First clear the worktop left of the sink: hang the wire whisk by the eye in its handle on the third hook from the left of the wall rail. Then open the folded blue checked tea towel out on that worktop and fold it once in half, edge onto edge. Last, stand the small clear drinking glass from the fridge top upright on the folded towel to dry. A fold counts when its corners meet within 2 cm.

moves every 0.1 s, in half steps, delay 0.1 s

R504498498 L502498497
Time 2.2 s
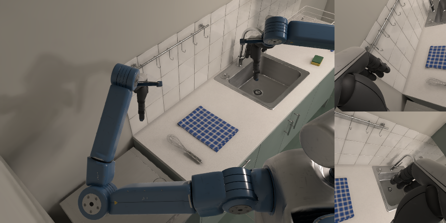C546 R585701514500600500502500600136t521485675i530648677m506649678r482650673l460647646e695658462 L461712473500600500498500400136t521515675i530352677m506351678r482350673l460353646e427727369

R502498497
R500500496499500502500
R499500495498500503500 L505496496
R497502494496500507500
R495504493492502509500e498508503
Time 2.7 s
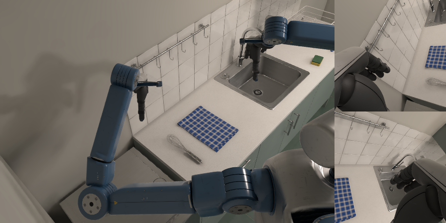C546 R584702513497600498502502600136t521485675i530648677m506649678r482650673l460647646e696659462 L462712473500600500498500400136t521515675i530352677m506351678r482350673l460353646e427727369

R492506491491502511500e498506503
R488506489489502515500e500510504
R484508488487504518500e501516505
R480508486486504520500e501520507
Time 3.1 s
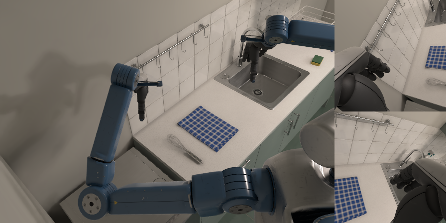C546 R580704511487599490504510599136t521484675i530648677m506649678r482650673l460647646e697661462 L462712473500600500498500400136t521515675i530352677m506351678r482350673l460353646e427727369

R478506485484504521500e501518507
R477506484482506524500e503520506
R473504482480508528500e506522506
R471500481476508530500e506524506
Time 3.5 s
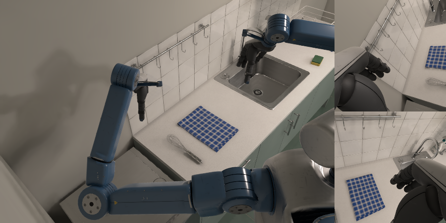C546 R572705507467591476505527596136t521484675i530648677m506649678r482650673l460647646e699665463 L462712473500600500498500400136t521515675i530352677m506351678r482350673l460353646e427727369

R470494483475510532500e505526507
R469490485471512534500e508528507
R469484485468514537500e508528507
R468478487467516539500e508530507
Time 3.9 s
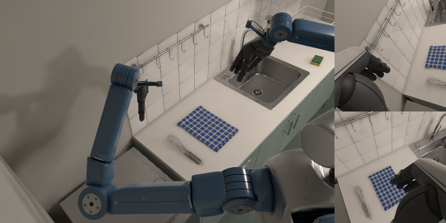C546 R563702504443573462504549587136t521484675i530648677m506649678r482650673l460647646e702669464 L462712473500600500498500400136t521515675i530352677m506351678r482350673l460353646e427727369

R469470489464518539500e508532507
R472462496463518541500e510536506
R476456502459520543500e513538505
R481448510455522543500e514536503
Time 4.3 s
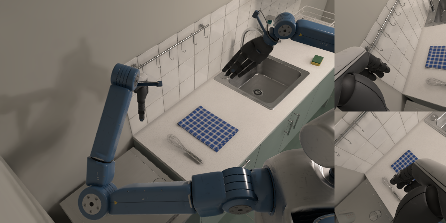C546 R555694503422544455498569572136t521484675i530648677m506649678r482650673l460647646e705676464 L462712473500600500498500400136t521515675i530352677m506351678r482350673l460353646e427727369

R486442520452524544500e511538504
R492436530449526545500e511542504
R502434540446528547500e514544503
R513430554443530548500e515542502
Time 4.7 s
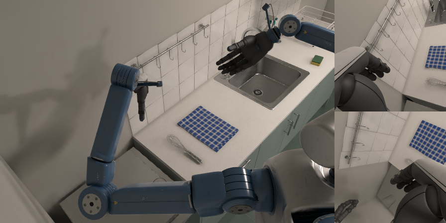C546 R552676512406493467479590538136t521484675i530648677m506649678r482650673l460647646e709683464 L462712473500600500498500400136t521515675i530352677m506351678r482350673l460353646e427727369

R524432567441530547500e513544501
R536434578440530549500e517546498
R548442589437532549500e513548501
R560450596436530548500e515546497
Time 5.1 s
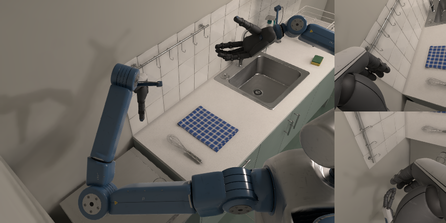C546 R558662529410456496456589508136t521484675i530648677m506649678r482650673l460647646e714691464 L462712473500600500498500400136t521515675i530352677m506351678r482350673l460353646e427727369

R569462601434528548500e514546496
R573476602432526547500e507544499
R573486594435524546500e508538498 Le498490499
R571500586437520542500e504538500 L502498497
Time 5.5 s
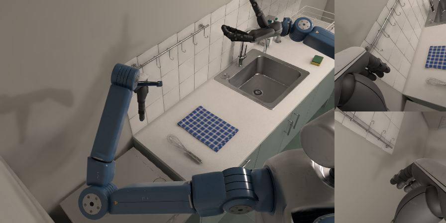C546 R576656556436438545424561477136t521484675i530648677m506649678r482650673l460647646e718699462 L462712473500600500498500400136t521515675i530352677m506351678r482350673l460353646e427727369

R561510571438516541500e502530501
R546520556442512538500e496528502
R527524541446508534500e492522502 Le498494499
R513526526448504530500e487518506
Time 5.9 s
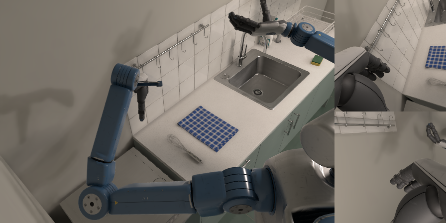C546 R585661570456450575410525464136t521484675i530648677m506649678r482650673l460647646e720703461 L462712473500600500498500400136t521515675i530352677m506351678r482350673l460353646e427727369

R498530512450498527500e488512505
R484530500452496523500e484504507
R475532491453494522500e481502510
R471534486456492521500e481500510
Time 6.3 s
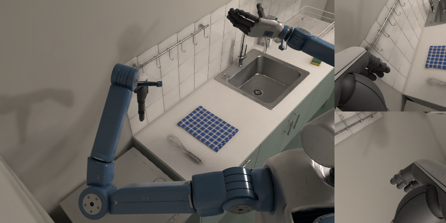C546 R582669572460470587409497458136t521484675i530649677m506649678r482650673l460647646e718705462 L461712473500600500498500400136t521515675i530352677m506351678r482350673l460353646e427727369

R470538483455492518500
R467540481454492515500
R466540478454492515500
R465544476453494514500
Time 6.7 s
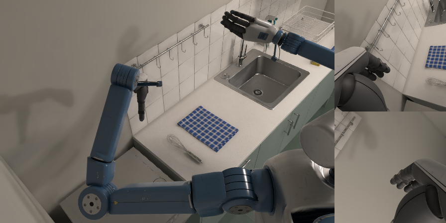C546 R573681568457500590415467459136t521484675i530649677m506649678r482650673l460647646e715705463 L461712473500600500498500400136t521515675i530352677m506351678r482350673l460353646e427727369

R464546477452494512500
R464542482450496511500e472484512 Le500494500
R467534493446502511500
R469530506440508508500
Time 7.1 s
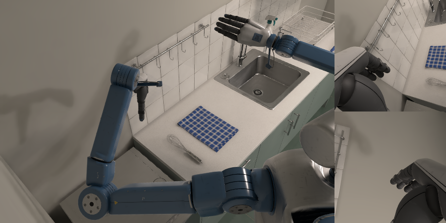C546 R566690566455527585418449473136t521484675i530648677m506649678r482650673l460647646e711705465 L462712473500600500498500400136t521515675i530352677m506351678r482350673l460353646e427727369

R479512520449512501500e447478520
R496492532461516496500e445476519
R506484533468520496500e446484518
R514482536471522495500e445486515
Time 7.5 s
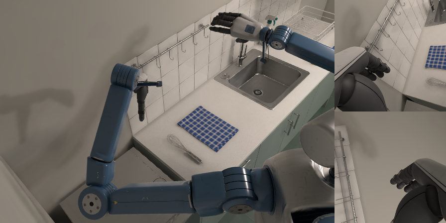C546 R564693574467557575416446504136t521484675i530649677m506649678r482650673l460647646e701701469 L461712473500600500498500400136t521515675i530352677m506351678r482350673l460353646e427727369

R521480535472522496500e446490513
R525482533474522497500e444494514
R525486528474522497500e448494510
R525488521474520497500e448490510
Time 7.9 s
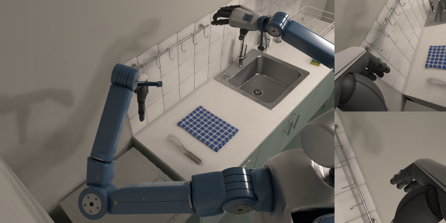C546 R569692580479573564417451528136t521484675i530649677m506649678r482650673l460647646e691699471 L462712473500600500498500400136t521515675i530352677m506351678r482350673l460353646e427727369

R526490515475520495500e447496509
R525496509475520495500e448496507
R523500504474520497500e450490506
R523502499476518498500e453496506
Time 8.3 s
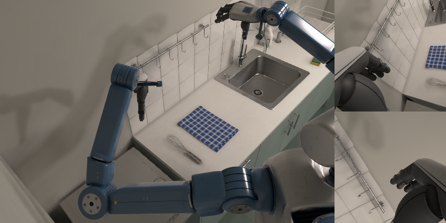C546 R573693581488586550422461549136t521484675i530649677m506649678r482650673l460647646e682698473 L461712473500600500498500400136t521515675i530352677m506351678r482350673l460353646e427727369

R521502496476516498500e454494504
R520506493476514498500e454494504
R518506489477514496500e452494503
R515508486477512496500e455490502
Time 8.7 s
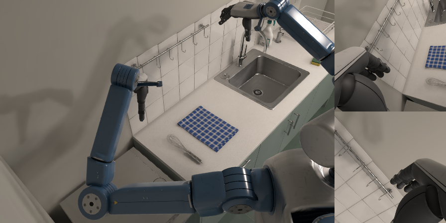C546 R577695580493593536426471561136t521484675i530649677m506649678r482650673l460647646e675697473 L462712473500600500498500400136t521515675i530352677m506351678r482350673l460353646e427727369

R514510483477510496500e455490502
R513506482479510497500e462492499
R511508481480510498500e466492499
R511508481481508496500e462492499
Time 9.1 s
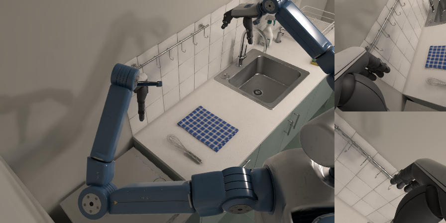C546 R579697576497598520431483570136t521484675i530649677m506649678r482650673l460647646e670696473 L461712473500600500498500400136t521515675i530352677m506351678r482350673l460353646e427727369

R509506480483506497500e463492500
R506506481485506498500e465492501
R506506481486506497500e469490498
R505504482488504498500e469492498
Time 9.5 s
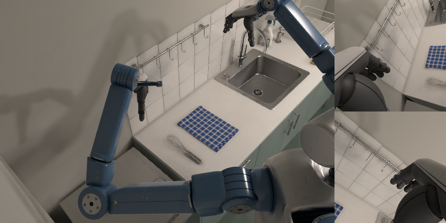C546 R580700572499600508434493575136t521484675i530649677m506649678r482650673l460647646e666696473 L462712473500600500498500400136t521515675i530352677m506351678r482350673l460353646e427727369

R506500485489504499500
R505502487492502498500
R504502489494502499500
R505500491496502500500
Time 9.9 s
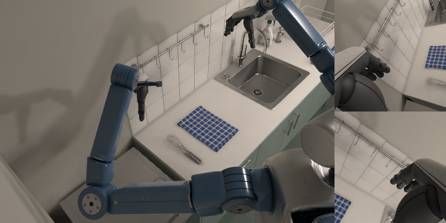C546 R581701569500600501436499577136t521484675i530649677m506649678r482650673l460647646e664695473 L461712473500600500498500400136t521515675i530352677m506351678r482350673l460353646e427727369

R504498493
hold
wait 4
R506496494
R507494492
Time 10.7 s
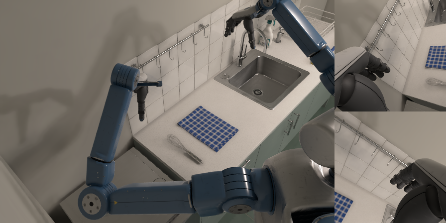C546 R581701569500600500436500577136t521484675i530649677m506649678r482650673l460647646e664695473 L461712473500600500498500400136t521515675i530352677m506351678r482350673l460353646e427727369

R507496492
hold
hold
hold
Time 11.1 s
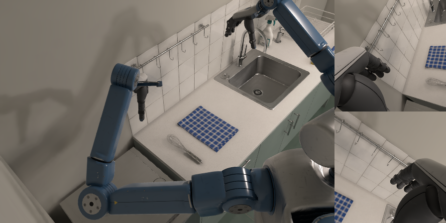C546 R581701568500600500436500577136t521484675i530649677m506649678r482650673l460647646e664695473 L462712473500600500498500400136t521515675i530352677m506351678r482350673l460353646e427727369

Rt500503501i500497501m500497500r500497500l500498501 L514520503500504500500t500497501i500503501m500503500r500503500l500502501
R502496497498500499500t500506501i500494501m500493500r500493500l500495503 L527546509498508499500t500494501i500506501m500507500r500507500l500505503
Rt500509501i500491501m500490500r500491500l500493504 L538572515498510499500t500491501i500509501m500510500r500510500l500507504
R502498497t500510500i500490500m500489500r500490500l500494503 L543584518499512497500t500490500i500510500m500511500r500510500l500506503
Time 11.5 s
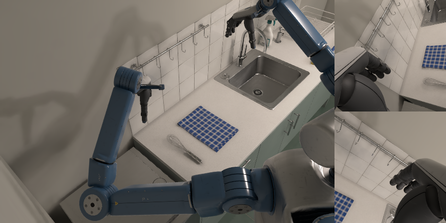C546 R581700568500600499436501577130t522491677i530642678m506643678r482643673l460643648e663694473 L466721475500600499493499400130t522509677i530358678m506358678r482357673l460357648e428732369

Rt500510500i500490500m500489500r500490500l501494503 L547592518499514497500t500490500i500510500m500510500r500510500l501507503
Rt500511500i500490500m500490500r500489500l501493503 L549592519499514497500t500489500i500510500m500510500r500511500l501506503
Rt500511500i500490500m500490500r500489500l500494503 L549594519499514497500t500489500i500510500m500511500r500511500l500506502
Rt500511500i500490500m500489500r500489500l500493503 L549594519499514497500t500489500i500510500m500511500r500511500l499506502
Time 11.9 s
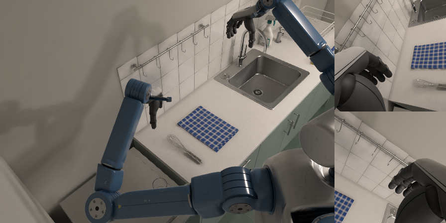C546 R581701568501600499436501577103t522504677i530628678m506629678r482630673l461634652e664694473 L476742480502600497482497402103t522496677i530372678m506371678r482371673l461368653e431741368

Rt500511500i500489500m500489500r500489500l500492503 L548594521499514497500t500489500i500511500m500511500r500511500l500509502e508524498
Rt500511500i500489500m500489500r500489500l500490502 L548594521501516498500t500489500i500511500m500511500r500511500l500510501
Rt500511500i500489500m500489500r500489500l500489501 L546592520501516498500t500489500i500511500m500511500r500511500l500510501
Rt500510500i500489500m500489500r500489500l500490500 L547592518501516498500t500490500i500511500m500511500r500511500l500510500
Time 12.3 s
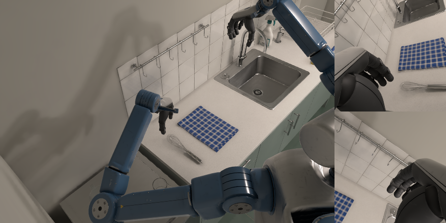C546 R581701568501600499436501577076t522518677i530615678m506615678r482616673l461621656e664694473 L486763485502600494471495404076t522482677i530385678m506385678r482385673l461380655e432746368

Rt500510500i500489500m500489500r500489500l500491499 L549592519503516499500t500490500i500511500m500511500r500511500l500510500
Rt500509500i500495500m500495500r500495500l500490500 L550594521504518498500t500491500i500511500m500511500r500511500l500511500
Rt500507500i500495500m500495500r500495500l500490500 L550592521504518498500t500491500i500505500m500505500r500505500l500505500
Rt500502500i500497500m500497500r500497500l500495500 L549592519503518499500t500498500i500504500m500504500r500504500l500505500
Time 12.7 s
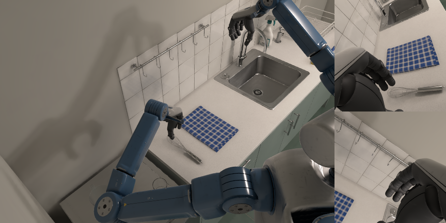C546 R581700568501600499436501577053t522529677i530604678m506605678r482605673l461607655e664694473 L497787490502600494457495410050t522470677i530398678m506398678r482397673l461393655e436753371

Rt500498500i500499500m499500500l500497500 L549592519504518500500t500497500l500504500
Rt500507499i500495499m500498499 L549594519505518499500i500503500
Rt500501500i500499500m500499500 L549594519505520499500t501489498i500507499m500503499
Rt500503500i500497500 L548592521504520500500t500499500i500500499m500501500e545564526
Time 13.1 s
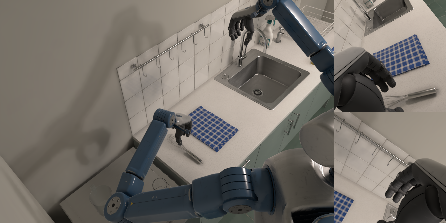C546 R581700568501600499436501577048t522533676i530600678m506603677r482603673l461606655e664694473 L506805494501600495446496416044t522466676i530402678m506400678r482399673l461396655e443764375

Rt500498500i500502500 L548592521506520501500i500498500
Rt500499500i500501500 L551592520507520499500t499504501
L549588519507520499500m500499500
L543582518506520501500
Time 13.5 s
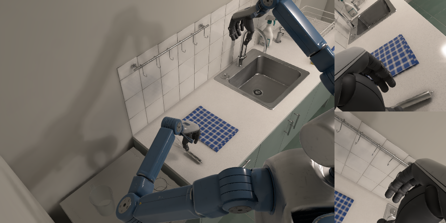C546 R581701568501600499436501577050t522531676i530602678m506603678r482603673l461606655e663694473 L515826499500600497434498425045t521467677i530400678m506400678r482399673l461397655e452775380

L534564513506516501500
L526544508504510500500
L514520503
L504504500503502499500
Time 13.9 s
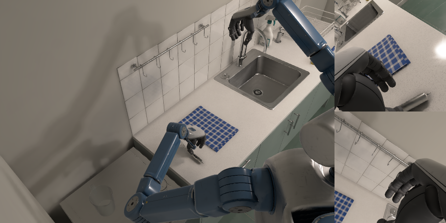C546 R581701568501600499436501577050t522531676i530602678m506603678r482603673l461606655e663694473 L521837502500600499427499431046t521467677i530400678m506400678r482399673l461397655e457780382

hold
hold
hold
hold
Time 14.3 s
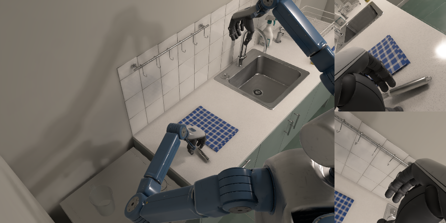C546 R581700568501600499436501577050t522531676i530602678m506603678r482603673l461606655e663694473 L521837502500600500427500432046t521467677i530400678m506400678r482399673l461397655e457780382

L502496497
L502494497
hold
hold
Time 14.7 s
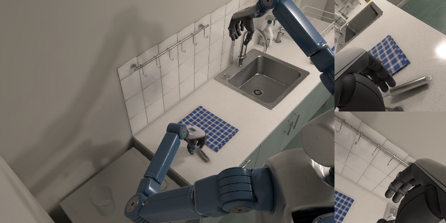C546 R581700568500600499436501577050t522531676i530602678m506603678r482603673l461606655e663694473 L521836502500600500427500432046t521467677i530400678m506400678r482399673l461397655e456780382

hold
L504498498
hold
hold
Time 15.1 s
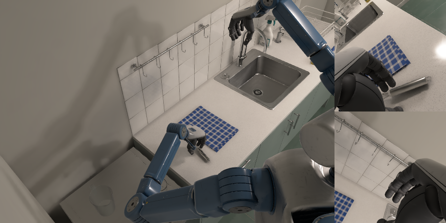C546 R581700568501600499436501577050t522531676i530602678m506603678r482603673l461606655e663694473 L521836502500600500427500431046t521467677i530400678m506400678r482399673l461397655e457780382

hold
L514500499500508500500t500498500i500502500m500501500r500502500l500502500
L528504500500518500500t500497500
L538512501500526500500t501488498i500506499m500503499r500502500
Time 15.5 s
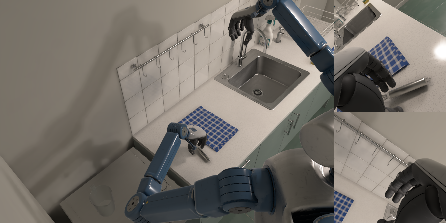C546 R581700568501600499436501577050t522531676i530602678m506603678r482603673l461606655e663694473 L523837502500600500423500436043t521466677i530401678m506400678r482401673l461398655e458781384

L540520502500526500500t500499500i500501500m500502500
L529528502500518500500
L513534498500508500500
R501496494 L505522496
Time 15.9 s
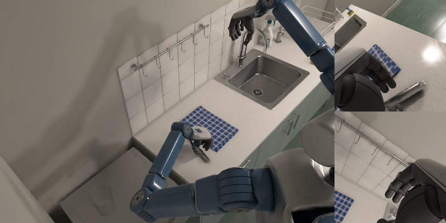C546 R581701568500600499436501577050t522531676i530602678m506603678r482603673l461606655e663694473 L529844503500600500415500448040t521464676i530403678m506402678r482401673l461398655e462783389

hold
hold
hold
L503498499
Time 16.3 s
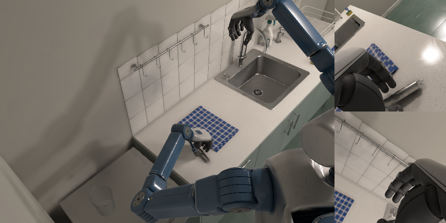C546 R581700568501600499436501577050t522531676i530602678m506603678r482603673l461606655e663694473 L529845502500600500415500448040t521464677i530402678m506402678r482401673l461398655e462783389

L503502499
L503504499
L502506497
L502506497
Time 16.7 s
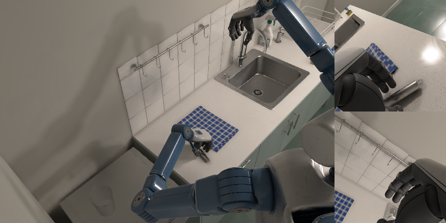C546 R581701568500600499436501577050t522531676i530602678m506603678r482603673l461606655e663694473 L529846502500600500415500448040t521464677i530402678m506402678r482401673l461398655e462784389

L502506497
L501506498
L501508498
L501508498
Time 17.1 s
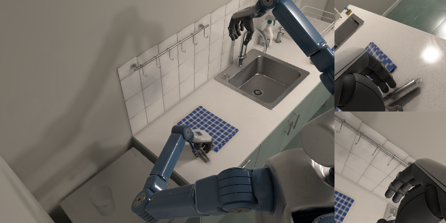C546 R581700568501600499436501577050t522531676i530602678m506603678r482603673l461606655e663694473 L529848502500600500415500448040t521464677i530402678m506402678r482401673l461398655e463784388

L502506497
L502504497
L502496497
hold
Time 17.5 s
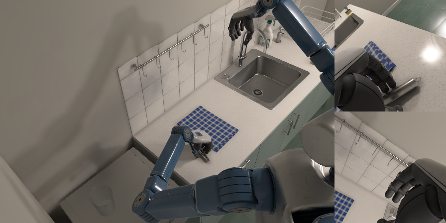C546 R581700568500600499436501577050t522531676i530602678m506603678r482603673l461606655e663694473 L529849502500600500415500448041t521464677i530402678m506402678r482401673l461398655e463784388

hold
hold
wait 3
L501494498
hold
